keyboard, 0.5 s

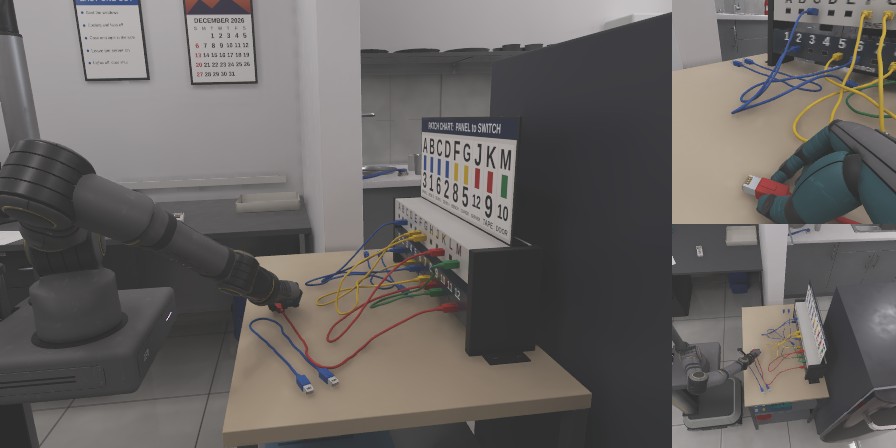R -128 382 876, -26 75 61, 92 0 39, 4, tips 13 26 104, 13 50 106, 5 36 62. Base. Camera 394, -1 23 97, 100 3 0

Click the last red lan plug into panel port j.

> d8 r29 e2 x4 thumb 0 2 -1 index 0 -1 0 middle 0 1 -4
